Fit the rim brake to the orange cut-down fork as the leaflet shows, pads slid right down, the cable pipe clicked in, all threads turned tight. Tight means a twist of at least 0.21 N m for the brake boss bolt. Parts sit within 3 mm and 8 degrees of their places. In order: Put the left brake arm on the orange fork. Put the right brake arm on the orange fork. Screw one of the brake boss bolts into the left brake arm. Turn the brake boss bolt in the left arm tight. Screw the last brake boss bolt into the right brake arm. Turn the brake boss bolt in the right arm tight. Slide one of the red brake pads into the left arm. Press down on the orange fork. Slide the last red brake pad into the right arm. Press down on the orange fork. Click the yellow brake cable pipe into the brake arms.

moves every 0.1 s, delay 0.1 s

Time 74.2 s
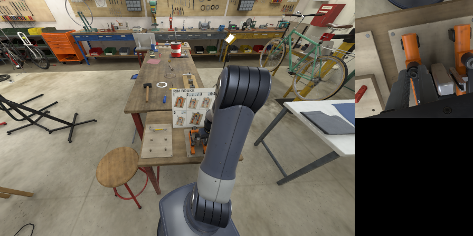C545 R545662358501600500400501492016e535534309

R500500499500555500500
R500500499500555501500
R500500499500556500500
R499500499500557500500
R499500499500555500500
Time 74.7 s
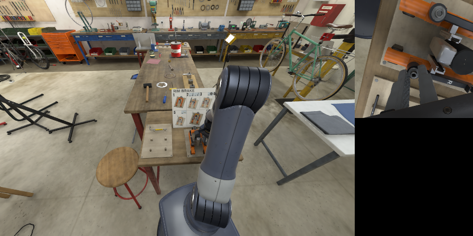C545 R545662358501600500442500582016e535535309

R499500499500555500500
R499500499500556500500
R499500499500555500500
R499500499500555500500
R499500499500555500500
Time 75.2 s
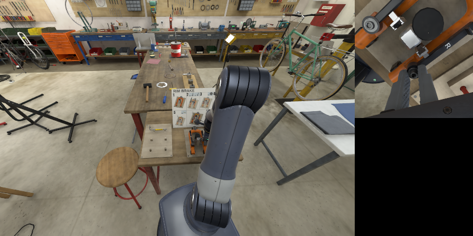C545 R545662357501600500541500591016e535535309

R499500499500555500500
R499500499501556500500
R499500499501556500500
R500500499500542500510
R500500499500521501500
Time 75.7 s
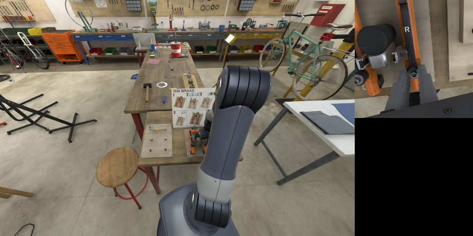C545 R545662357501600501599499513016e535534309

R500499500500493501500
R500498500500466500500
R500498501500450500500
R500499500500445500492
R500500500500445500500
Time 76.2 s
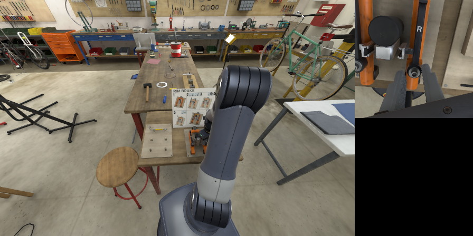C545 R545661358500600500585500553026e535534309

R500500499500444500500
R500500499500445500500
R500500499500445501500
R500499499500445501500
R500499499500445500500
